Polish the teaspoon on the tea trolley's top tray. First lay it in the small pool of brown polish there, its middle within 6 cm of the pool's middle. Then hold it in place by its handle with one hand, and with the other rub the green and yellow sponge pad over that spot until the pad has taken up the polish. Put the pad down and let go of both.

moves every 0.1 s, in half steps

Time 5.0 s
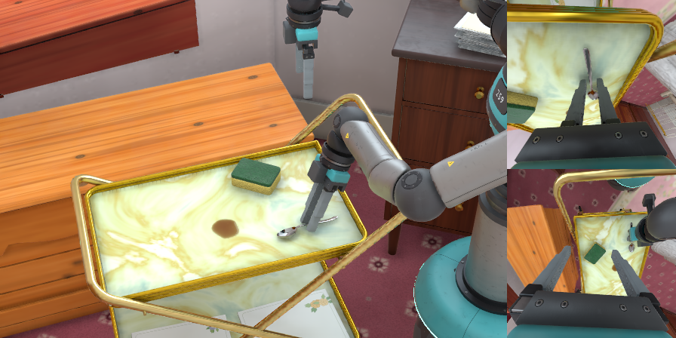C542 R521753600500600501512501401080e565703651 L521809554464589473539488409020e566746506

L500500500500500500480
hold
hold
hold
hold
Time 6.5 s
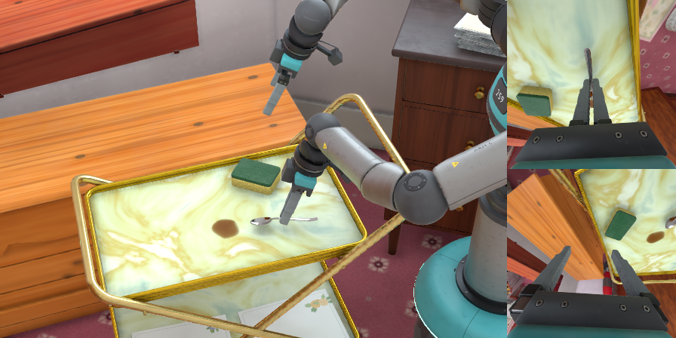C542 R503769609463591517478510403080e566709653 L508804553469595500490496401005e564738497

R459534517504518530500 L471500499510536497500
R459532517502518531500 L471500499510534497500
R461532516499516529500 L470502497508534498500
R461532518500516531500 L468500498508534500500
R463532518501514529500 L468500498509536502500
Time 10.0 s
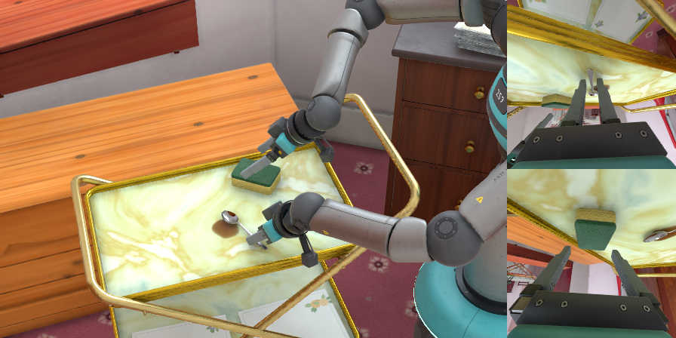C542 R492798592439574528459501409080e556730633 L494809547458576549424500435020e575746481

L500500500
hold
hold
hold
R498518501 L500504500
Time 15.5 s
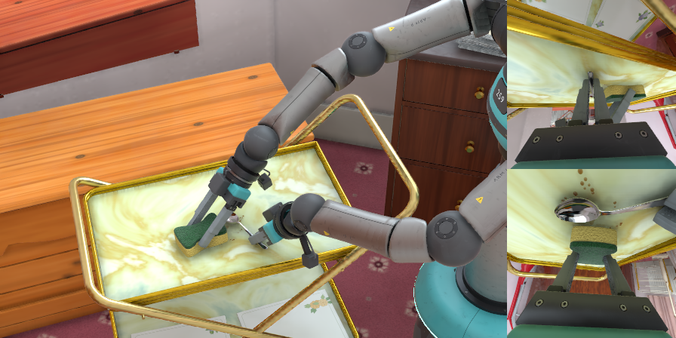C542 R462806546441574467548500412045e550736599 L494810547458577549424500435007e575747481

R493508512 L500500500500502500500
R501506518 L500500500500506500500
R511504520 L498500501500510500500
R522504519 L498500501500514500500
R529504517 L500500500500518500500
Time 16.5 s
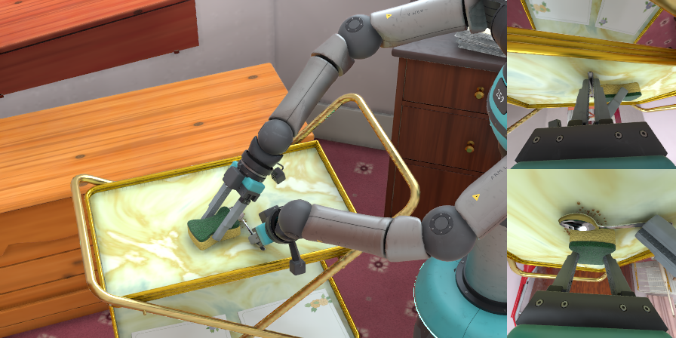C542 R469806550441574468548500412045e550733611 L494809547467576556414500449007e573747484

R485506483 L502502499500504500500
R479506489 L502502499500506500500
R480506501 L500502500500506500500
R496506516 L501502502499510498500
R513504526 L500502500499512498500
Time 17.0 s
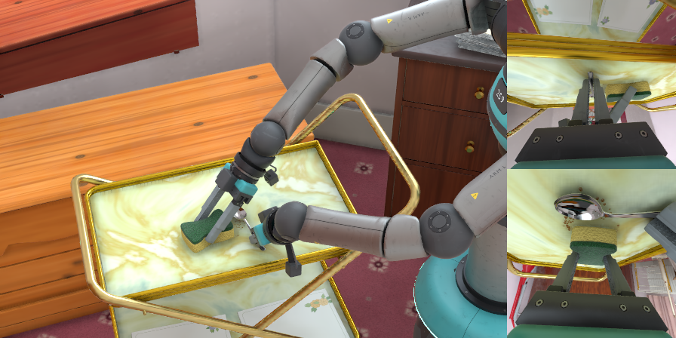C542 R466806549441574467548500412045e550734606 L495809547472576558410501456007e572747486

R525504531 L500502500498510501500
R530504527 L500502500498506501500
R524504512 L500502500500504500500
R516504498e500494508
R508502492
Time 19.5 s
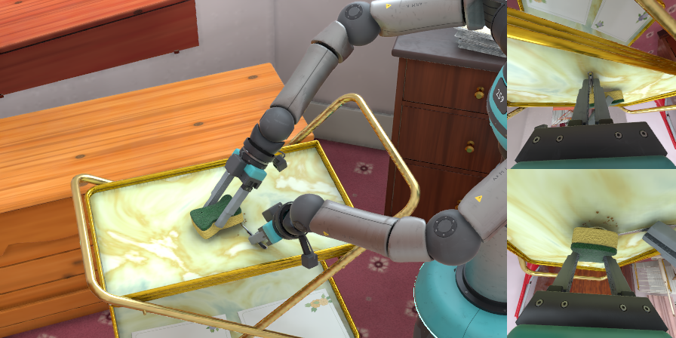C542 R470804557441574468548500412045e550730618 L494810547459576549424501435007e574746481

R507502488
R513502478 L499500498
R512502476
R508500483
hold
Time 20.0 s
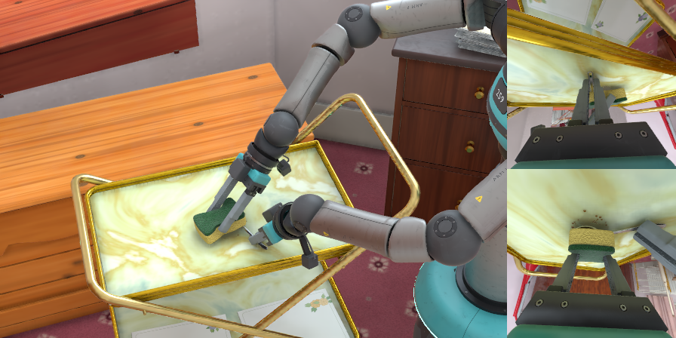C542 R473804554441574468548500412045e550731617 L494810547459576549424501435007e575746481

hold
R501502498
hold
R495498505 L500500500498506501500
R488494511 L500500500498512501500
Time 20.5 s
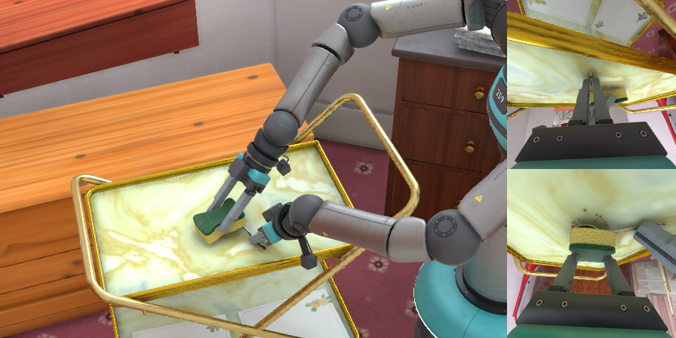C542 R472804554441574468548500412045e550730616 L494810547460577550422500437007e574746481

R481494515 L501502502500518500500
R478498518 L502502501500524500500
R479504516 L502502501500528500500
R485510514 L502502501499528498500
R494514510 L502502501500520500500
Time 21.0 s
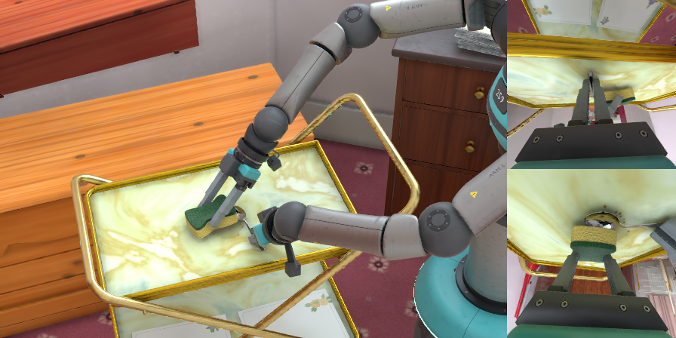C542 R467805558441574468548500412045e550730615 L494809547472576558410501456007e572746486

R502514506 L502502501500512500500
R502512501 L502502499500506500500
R502512501
R504508501
R506508500
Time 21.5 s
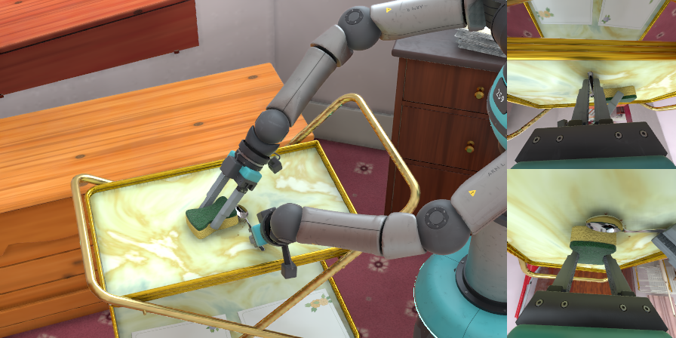C542 R468806558441574468548500412045e550731615 L495809547474576560408500460007e571746487

R505506497
R503506495
R500506494
R497506497
R496506501
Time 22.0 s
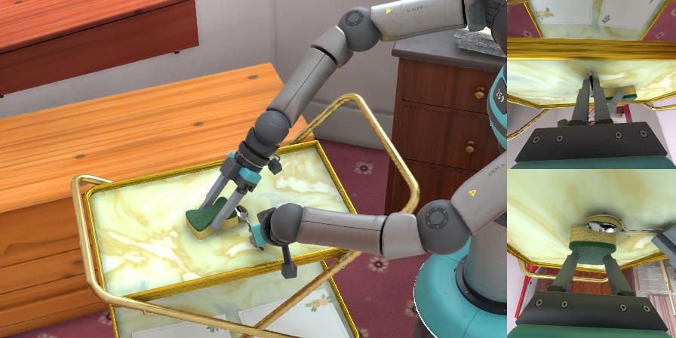C542 R468806558441574468548500412045e550732615 L495809547474576559408500460007e572746487

R495506505
R498504507
R502504508
R505504505
R506504500
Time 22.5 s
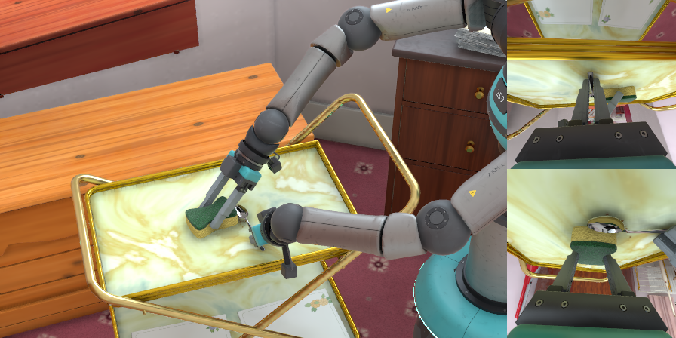C542 R468806559441574468548500412045e550731615 L495809547474576559408500460007e572746487

R504504499
R503500497
R503488495 L498502501498496501500
R505476497 L498502501498492501500
R515472500 L498502499500482500500
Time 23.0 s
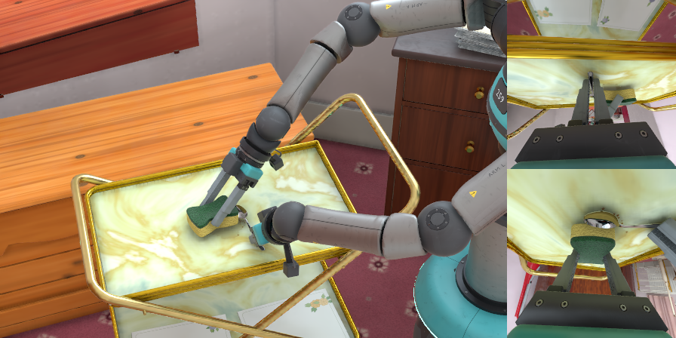C542 R469803558441574468548500412045e550730617 L495809547472577558410500456007e572746486

R529478507 L498502499500472500500
R550488518 L498502499500466500500e508492475
R568496523 L495500497500466500500
R571498525 L500500500502478499500
R562502523 L500500500502490499500
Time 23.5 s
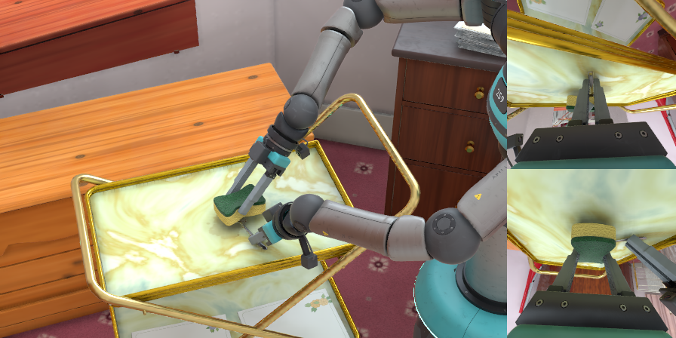C542 R485801563441574468548500412045e554728631 L494810547458576549424500435007e574745481

R543506516
R523508508
R509504502
hold
R500500500
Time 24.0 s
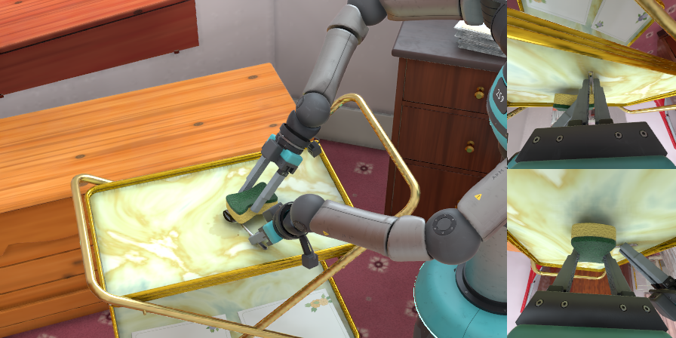C542 R489802565441575468548500412045e557730636 L494810547458576549424500435007e574745481

hold
R500502500 L498500501500498500500
R500506500 L498500501500486500500
R500512500 L500500500500476500500
R500514500 L499500498500472500500
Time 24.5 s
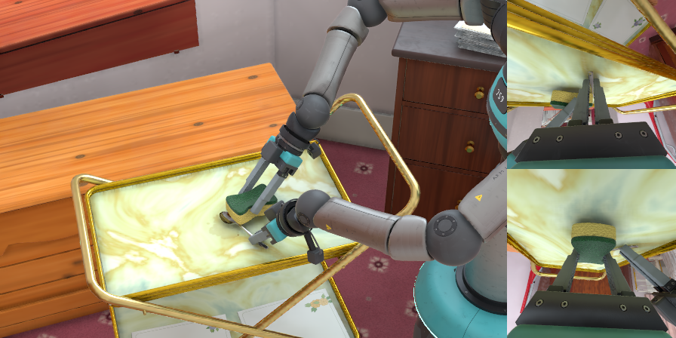C542 R489804565441575468548500412045e557730636 L494810547453577544432500426007e575745481

R502516499 L498500499500476500500
R500514500 L498500499500486500500
R498512499
R499508496
R500506494500500500500
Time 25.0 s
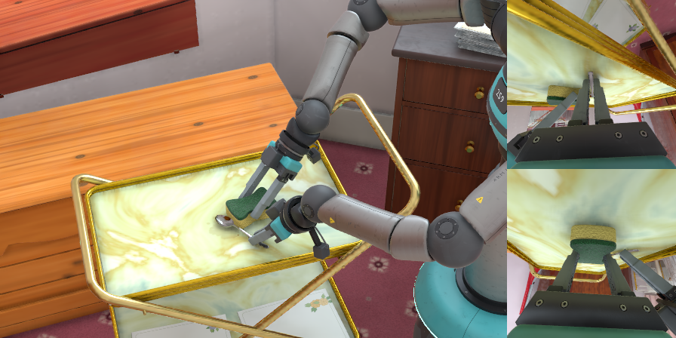C542 R489806564441574468548500412045e557732635 L494810547449577539439500421007e575747481

R503504495
R506504498
R505502503
R504502507
R498502509
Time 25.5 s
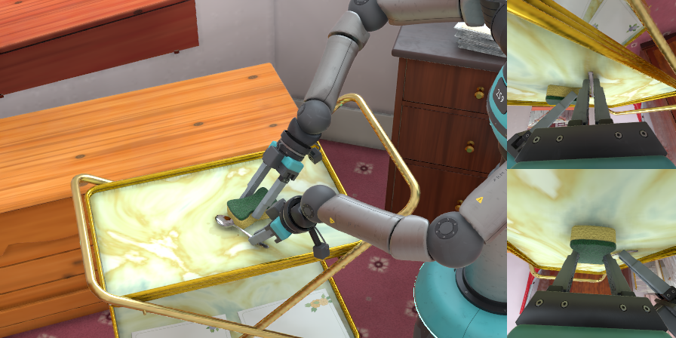C542 R490807565441574468548500412045e558733635 L494810547449577539439500421007e575747481

R494504510
R491502504
R494502500
R499500496
R501496496
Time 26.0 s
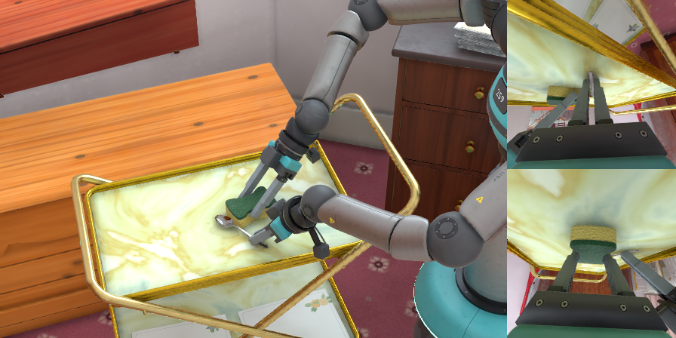C542 R489807565441574468548500412045e557732635 L494810547449577539439500421007e575747481

R501484496 L500500500500502500500
R498474494 L500500500500504500500
R488472487 L502500499500514500500
R477478475 L502500501500524500500
R461486461 L501500502500526500500
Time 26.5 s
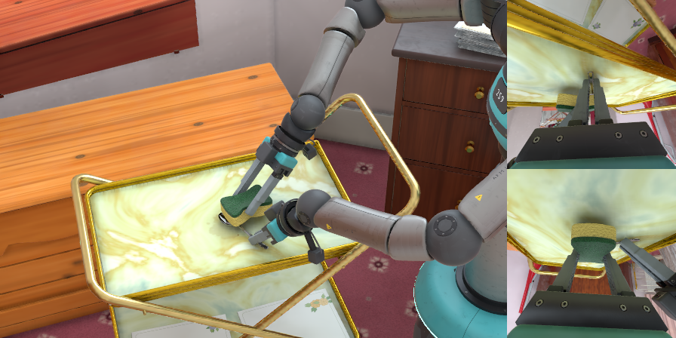C542 R485801561441574468548500412045e555729633 L494810547454577545430500429007e575745480

R446496450 L501500502500522500500
R439504448 L500500500500512500500
R439508450 L500500500500504500500
R453510463
R467510476
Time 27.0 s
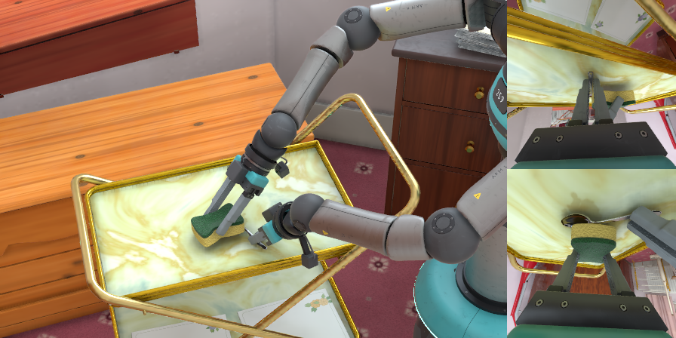C542 R471802549441574468548500412045e549730613 L494810547458577549424500435007e574745481

R483506490
R495502495
hold
hold
R504506501 L502500499500512500500
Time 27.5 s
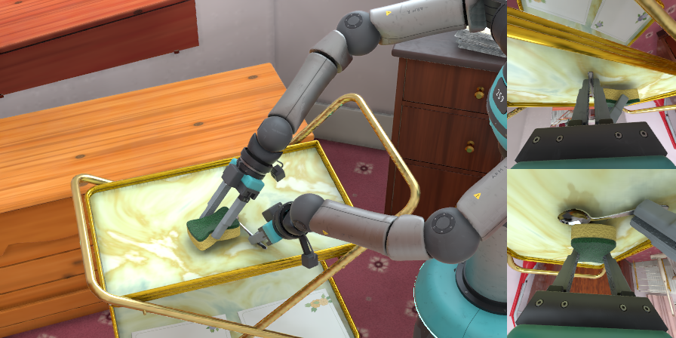C542 R469802548441574468548500412045e549731610 L494810547459577549424500436007e574745481

R507510504 L502502499500524500500
R509514504 L501502502500526500500
R507516502 L502502501498522501500
R504516501 L502502499498514501500
R502514501
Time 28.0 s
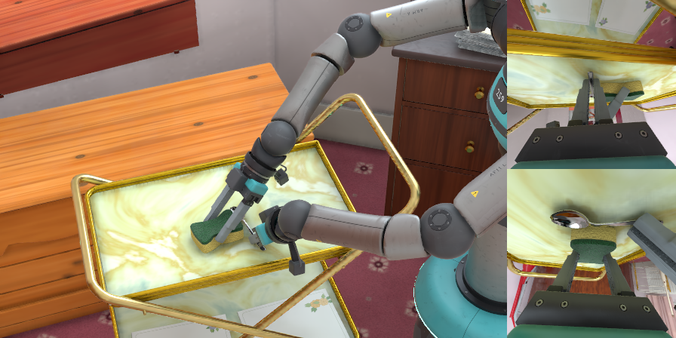C542 R471806548441574468548500412045e550732610 L494809547468576556413500451007e572745484

R503512503
hold
R501508504
R497506505
hold
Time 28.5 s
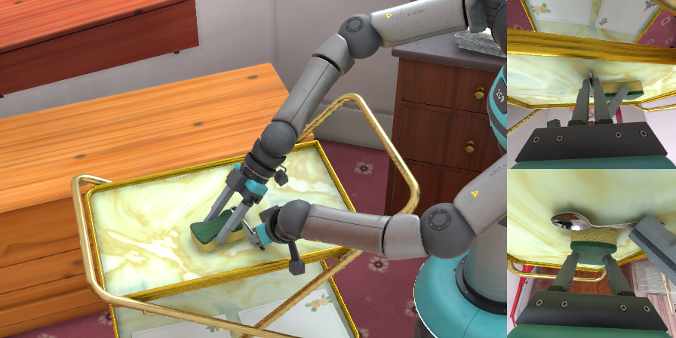C542 R471806549441574468548500412045e550733610 L494809547468576556413500451007e572745484

R497502503
R492498502 L500502500500496500500
R486492504 L500502500500490500500
R479490506 L498502501500484500500
R474490505 L498500501499478498500e501490487
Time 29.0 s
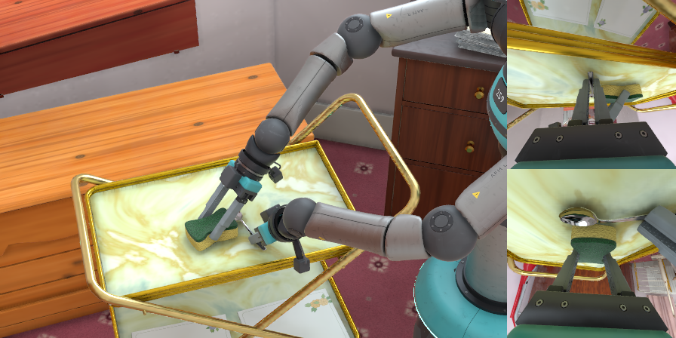C542 R467805549441574468548500412045e549732609 L494810547463577553418500443007e573745483

R476494504 L498500501500478500500
R483498505 L498500499502484499500
L500500500502492499500
hold
hold
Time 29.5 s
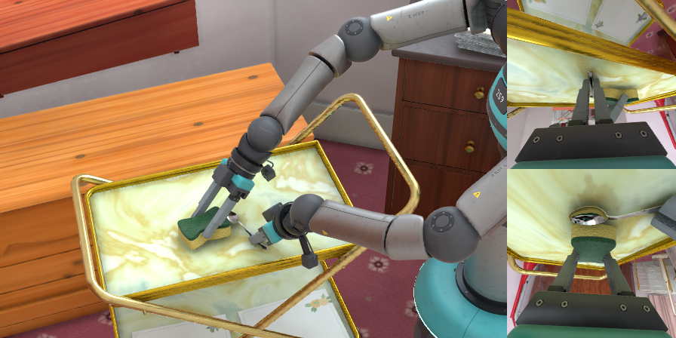C542 R464804550441574468548500412045e549732606 L494810547458576549424500435007e573744481

hold
R500492533
R503484565
R504486588
R507498589 L498500499
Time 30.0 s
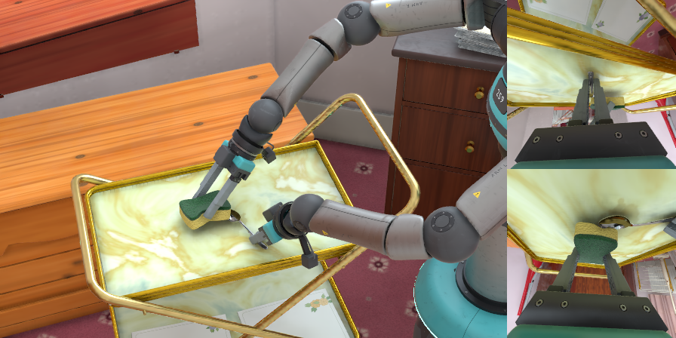C542 R465802564441574468548500412045e550729617 L494810547459576550424500435007e573744481

R508508587
R506512571
R503520545
R501524518
R499516504
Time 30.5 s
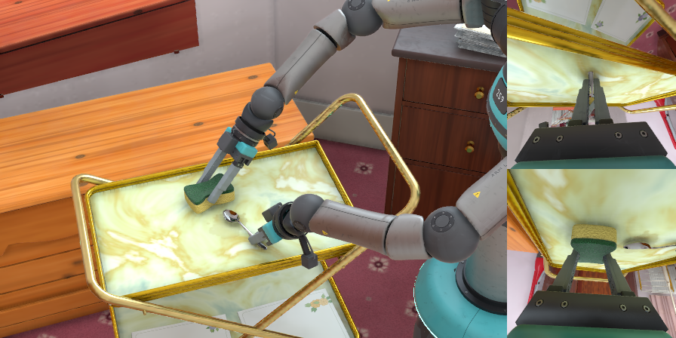C542 R466806577441574467548500412045e553730627 L494810547458576549424500435007e573744481

R501508502
hold
hold
R502504501502500499535 L500500500500500500517
R502502501 L500498500
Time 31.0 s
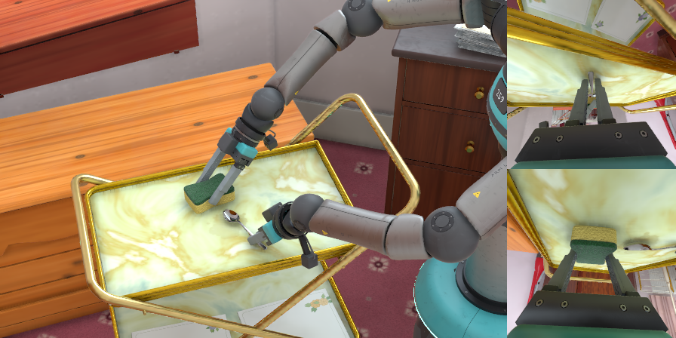C542 R466806577441574468548500412058e553730627 L494810547458576549424500435017e573744481

hold
hold
hold
R498496499 L500496500
R499476498 L502476499
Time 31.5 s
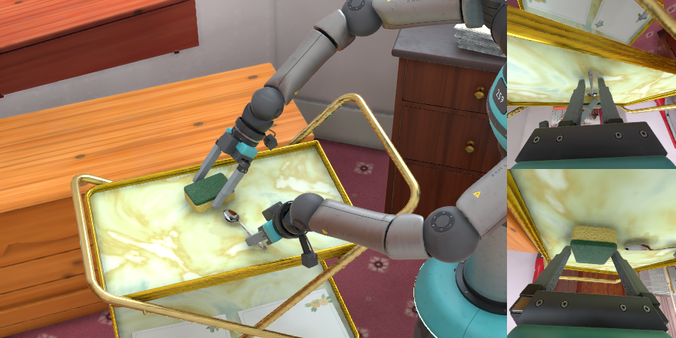C542 R466806577441574468548500412080e553730627 L494809547459577549424500435024e573744481

R502452499e499464519 L504454499500500500540
R511436501 L510438497500500500540
R521434503 L520436497500500500540
R530432504 L531432494500500500540e510462458
R534434503 L535434493500500500537
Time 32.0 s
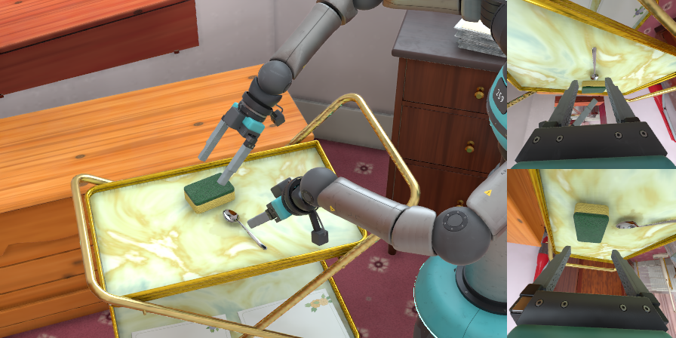C542 R472789578441574468548500412080e555720636 L499792546458577549424500435056e575736472

R523458502 L524460496
L508488500
hold
hold
hold
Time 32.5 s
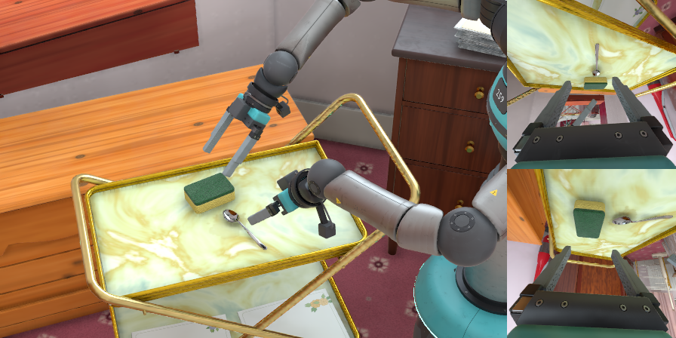C542 R474785578441574468548500412080e556717639 L501788545458577549424500435080e576733469

hold
R500500500 L500500500
hold
hold
hold
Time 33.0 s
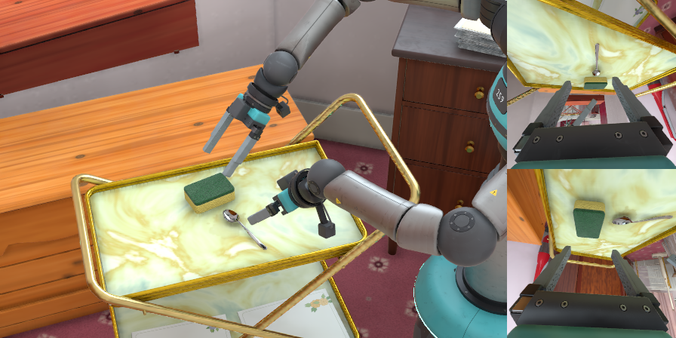C542 R474785578441575468548500412080e556717639 L501788545458577549424500435080e576733469

hold
hold
hold
hold
hold
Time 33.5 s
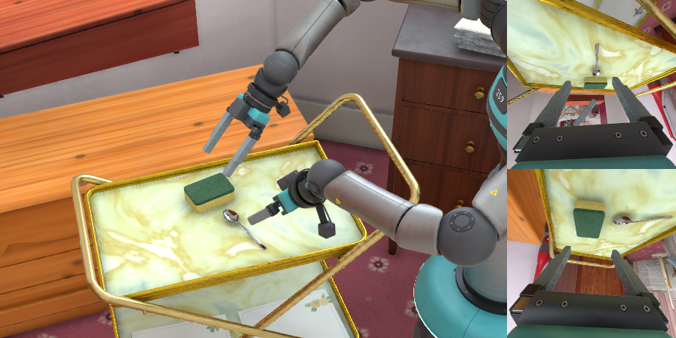C542 R474785578441574468548500412080e556717639 L501788545458577549424500435080e576733469

done
